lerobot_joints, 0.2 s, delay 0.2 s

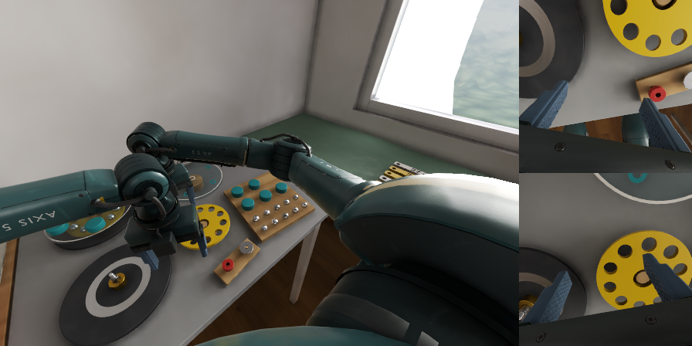R joints 73 25 -69 84 -107 101 58, 516 -115 89, 1 0 -100, -6 -100 0, 88. L joints 96 3 -98 96 -85 82 -112, 368 -70 102, -1 0 -100, -41 -91 0, 88. Torso joints 348. Base. Head -41 38. Camera 95 -56 489, 60 -52 -61, -65 -76 0
{"right_j1.pos": 72.9, "right_j2.pos": 25.4, "right_j3.pos": -69.4, "right_j4.pos": 84.4, "right_j5.pos": -107.0, "right_j6.pos": 100.6, "right_j7.pos": 57.9, "right_grip.pos": 80, "left_j1.pos": 95.7, "left_j2.pos": 3.5, "left_j3.pos": -98.0, "left_j4.pos": 96.2, "left_j5.pos": -84.8, "left_j6.pos": 81.7, "left_j7.pos": -112.5, "left_grip.pos": 80, "t1.pos": 347.6, "forward.pos": 0.0, "left.pos": 0.0, "turn_left.pos": 0.0, "pan.pos": -40.6, "tilt.pos": 37.7}

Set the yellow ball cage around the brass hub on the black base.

{"right_j1.pos": 72.5, "right_j2.pos": 31.3, "right_j3.pos": -67.1, "right_j4.pos": 81.4, "right_j5.pos": -107.2, "right_j6.pos": 100.3, "right_j7.pos": 65.0, "right_grip.pos": 80, "left_j1.pos": 93.0, "left_j2.pos": -5.6, "left_j3.pos": -98.4, "left_j4.pos": 83.4, "left_j5.pos": -85.6, "left_j6.pos": 81.3, "left_j7.pos": -121.4, "left_grip.pos": 80, "t1.pos": 347.6, "forward.pos": -0.2, "left.pos": 0.1, "turn_left.pos": 0.0, "pan.pos": -40.6, "tilt.pos": 37.7}
